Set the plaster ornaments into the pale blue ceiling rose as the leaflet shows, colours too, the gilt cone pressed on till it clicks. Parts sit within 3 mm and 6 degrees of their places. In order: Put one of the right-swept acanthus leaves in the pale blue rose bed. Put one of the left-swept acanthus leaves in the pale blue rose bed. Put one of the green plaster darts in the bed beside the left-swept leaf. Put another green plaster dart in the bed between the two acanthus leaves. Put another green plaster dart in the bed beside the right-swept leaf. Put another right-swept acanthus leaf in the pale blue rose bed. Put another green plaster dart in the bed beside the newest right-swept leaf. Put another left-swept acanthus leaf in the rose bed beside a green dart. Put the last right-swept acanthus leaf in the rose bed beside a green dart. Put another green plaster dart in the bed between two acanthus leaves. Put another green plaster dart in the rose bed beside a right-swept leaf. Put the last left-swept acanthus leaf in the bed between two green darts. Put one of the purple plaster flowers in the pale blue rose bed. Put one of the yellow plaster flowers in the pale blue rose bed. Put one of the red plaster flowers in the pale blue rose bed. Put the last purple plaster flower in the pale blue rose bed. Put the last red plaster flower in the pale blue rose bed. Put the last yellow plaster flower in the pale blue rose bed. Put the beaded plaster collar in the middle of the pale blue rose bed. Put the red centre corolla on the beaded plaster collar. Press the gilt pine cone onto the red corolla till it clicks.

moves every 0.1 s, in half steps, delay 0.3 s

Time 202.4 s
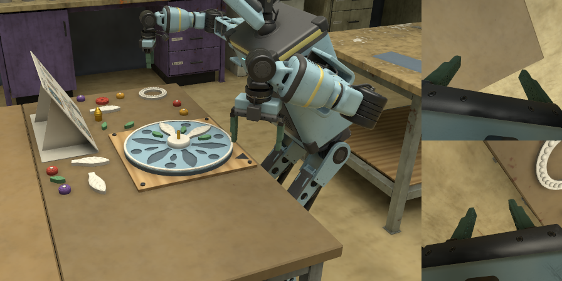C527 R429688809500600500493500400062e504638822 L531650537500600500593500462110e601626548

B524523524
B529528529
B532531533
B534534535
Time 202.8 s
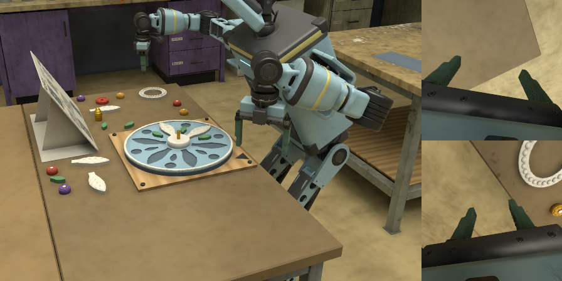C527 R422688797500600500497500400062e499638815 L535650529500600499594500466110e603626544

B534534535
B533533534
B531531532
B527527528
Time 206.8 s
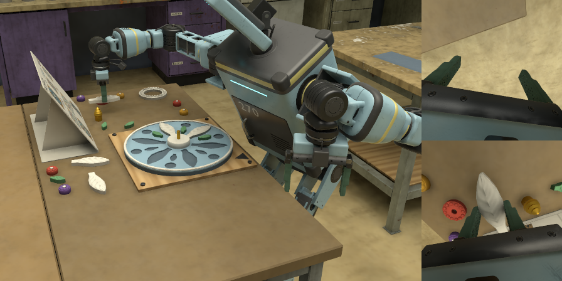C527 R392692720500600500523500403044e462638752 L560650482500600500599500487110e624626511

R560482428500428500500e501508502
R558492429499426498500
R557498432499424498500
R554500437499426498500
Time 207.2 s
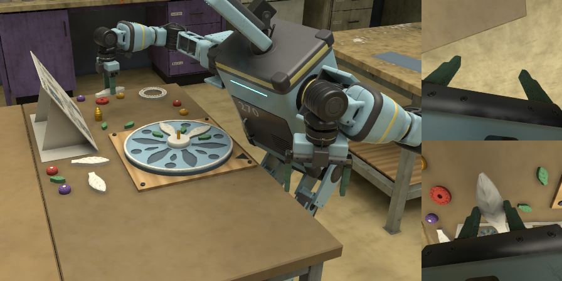C527 R402681708499600500562501422044e463638753 L560650482500600500599500487110e624626511

R553500439499426498500
R551500440500426500500
R547500441500426500500
R546500444499426498500
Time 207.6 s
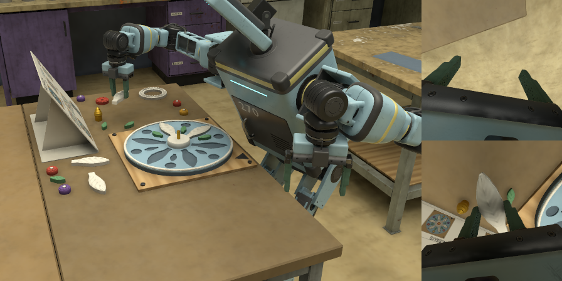C527 R414681693500600500595500469044e462638752 L560650482500600500599500487110e624626511

R547500446499426498500
R547500446500424500500
R547500446500424500500
R547500446499426498500
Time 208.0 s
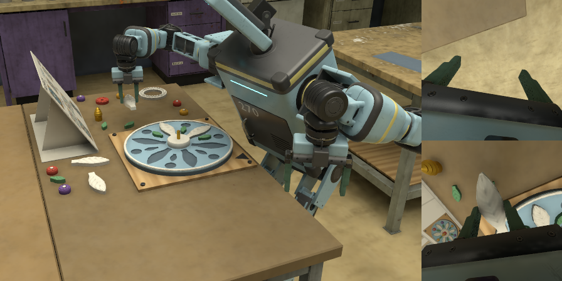C527 R425681680500600500597500526044e458637749 L560650482500600500599500487110e624626511

R545500446499426498500
R545500446500426500500
R545500446500426500500e464492457 Le498500501
R545500446499426498500
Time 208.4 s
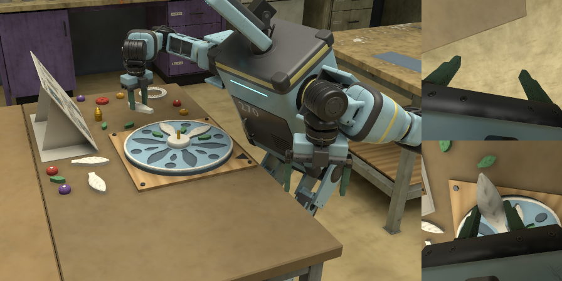C527 R435681667500600500566500575044e451637743 L560650482500600500599500487110e624626511

R545498446499426498500
R547500446499424498500
R546500444498424501500
R548500443498426501500
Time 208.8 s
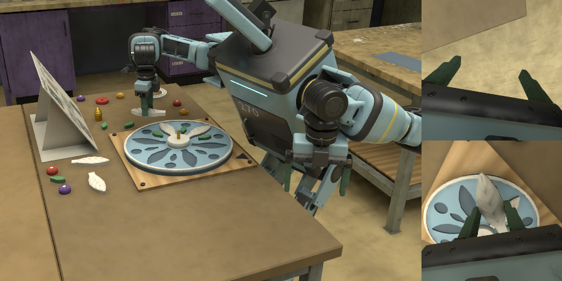C527 R445681655500600500515500599044e443636733 L560650482500600500599500487110e624626511

R547500441499426498500e466496421
R549500441499424498500e470492415
R551500440500424500500e474492407
R552500437500426500500
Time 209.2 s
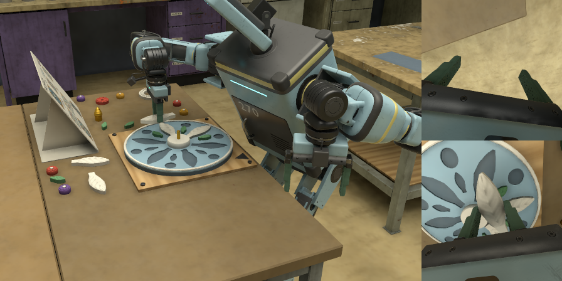C527 R456681643500600500458500591044e434636718 L560650482500600500599500487110e624626511

R554500435500426500500
R557506432500426500500
R560512428499426498500
R557524432499430498500e507512398
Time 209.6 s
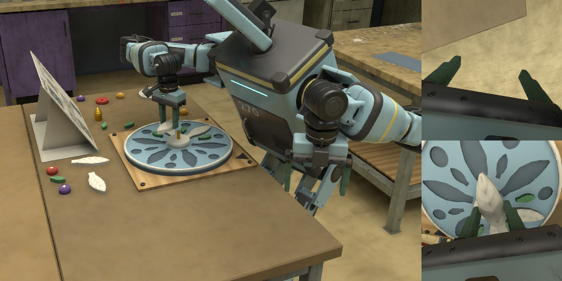C527 R467681629500600500415500553044e428635697 L560650482500600500599500487110e624626511

R552538437500436500500e512516407
R536542458500454500500
R517536481497472499500
R504522494497486499500
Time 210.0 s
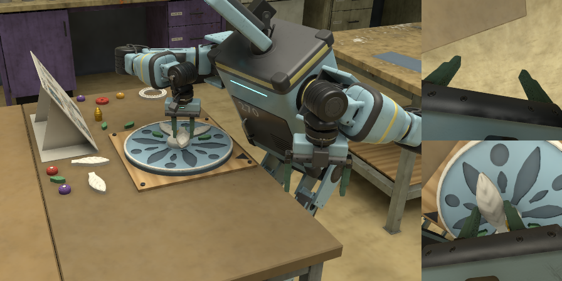C527 R479685613500600501400500500044e428637673 L560650482500600500599500487110e624626511

hold
hold
hold
R500510500
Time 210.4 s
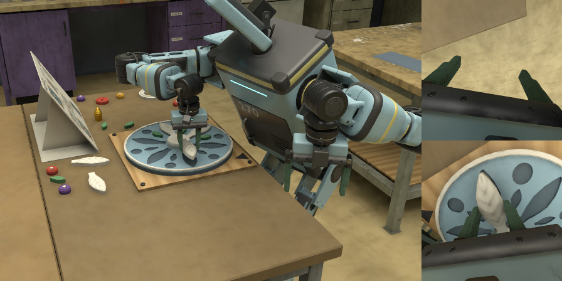C527 R483692609500600500402500481044e429641664 L560650483500600500599500487110e624626511

R503522501
R503526501
R502524499
R500520500
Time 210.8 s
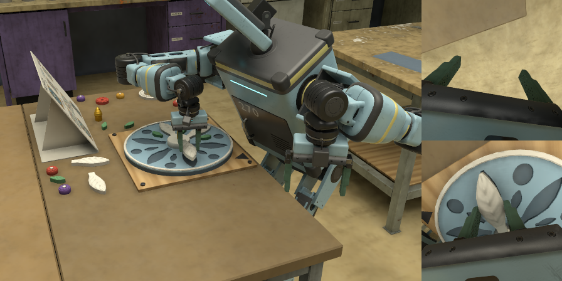C527 R483693609500600500402500481044e429642664 L560650482500600500599500487110e624626511

R500514500
R500510500
R500506500
R500504500
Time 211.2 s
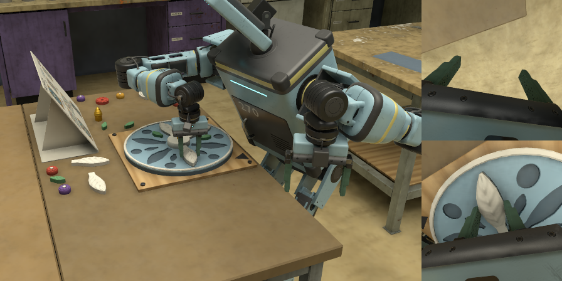C527 R483698609500600500402500481044e430645664 L560650482500600500599500487110e624626511

hold
hold
R500504500500500500510
R500504500500500500508
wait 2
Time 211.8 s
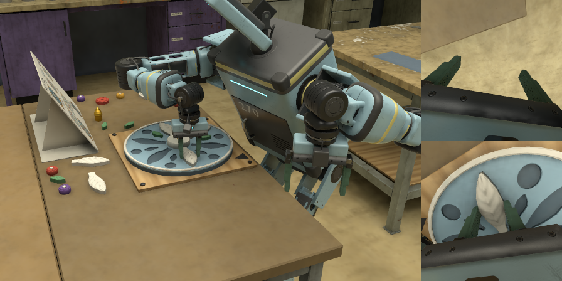C527 R483699609500600500402500481044e430646664 L560650483500600500599500487110e624626511

R500484500500502500500
R498456501500506500500
R485438512500518500500
R465436527500536500500
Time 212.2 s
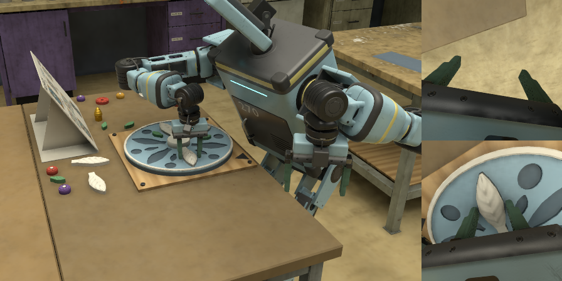C527 R483700609500600500402500481052e430646664 L560650482500600500599500487110e624626511

R446450544500552500487e488464576
R431466556502564499500
R424480560502570499500
R426492560500572500500
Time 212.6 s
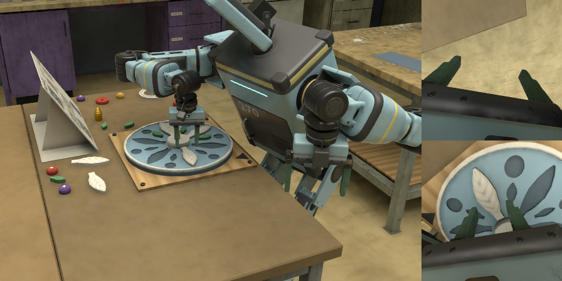C527 R480688612500600499400500496052e428640669 L560650482500600500599500487110e624626511

R429496557501574502500
R430500554501574502500
R432500553500574500500
R436500552500572500500e523498577
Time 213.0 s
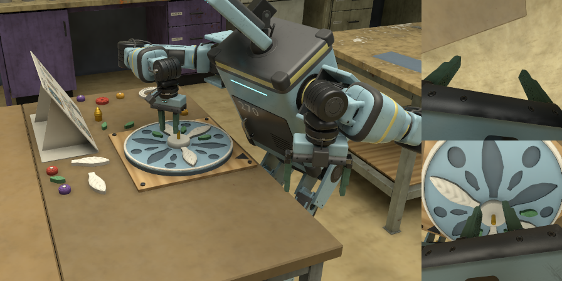C527 R464683625501600499412501547039e427637692 L560650482500600500599500487110e624626511

R435500550503572501500e522494571
R437500550503572501500
R435498550500574500500
R435500550500574500500
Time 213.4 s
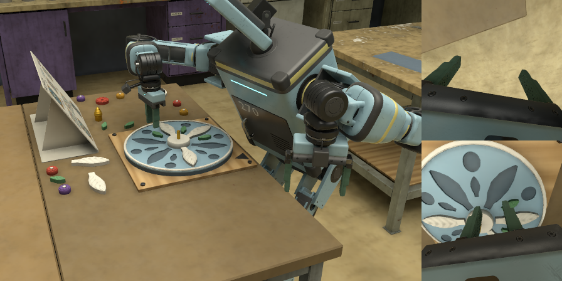C527 R449683637500600499451501587039e432637712 L560650482500600500599500487110e624626511

R435500550501574502500
R433500551501572502500
R434500553500572500500
R431500556500574500500
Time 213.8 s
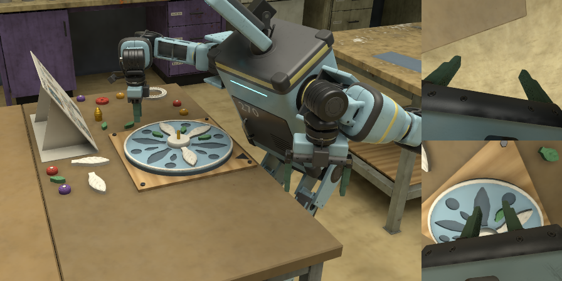C527 R435682648501600500505500600039e438637725 L560650482500600500599500487110e624626511

R427502557501572502500
R422504561501572502500
R424508560500568500500
R425514558500562500500
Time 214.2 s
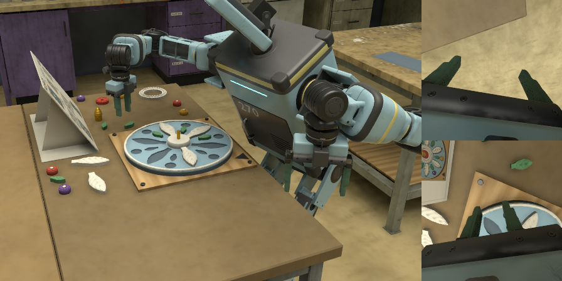C527 R420682660500600500558500581039e443638733 L560650482500600500599500487110e624626511

R438520547501548502500
R460524531501532502500
R482520515500516500500
R493510505502506499500
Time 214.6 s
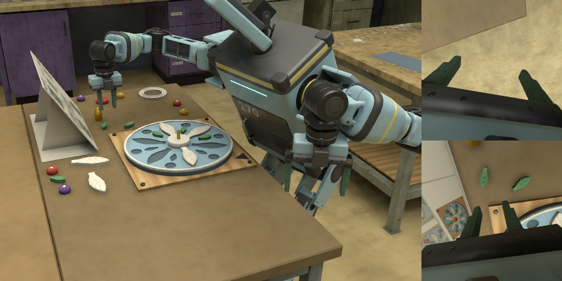C527 R401685675500600500593500537039e446639737 L560650483500600500599500487110e624626511

hold
hold
hold
R503528503498502501500
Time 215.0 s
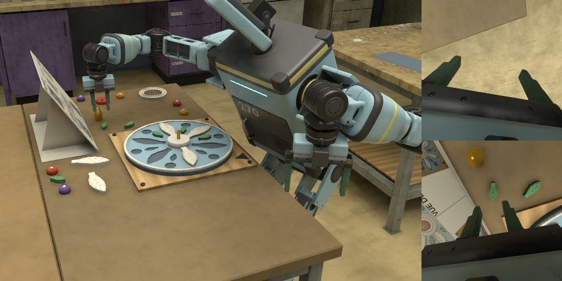C527 R397688679500600500597500526039e446639737 L560650482500600500599500487110e624626511

R505558507
R505568507500502500500
R503562503500502500500
R503546501500502500500
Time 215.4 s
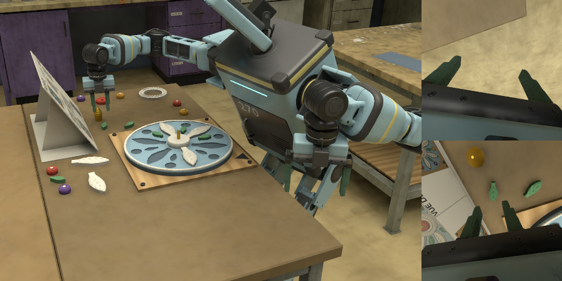C527 R397690679500600500597500525039e447639738 L560650482500600500599500487110e624626511

R500528500
R500514500
R500506500
R500504500
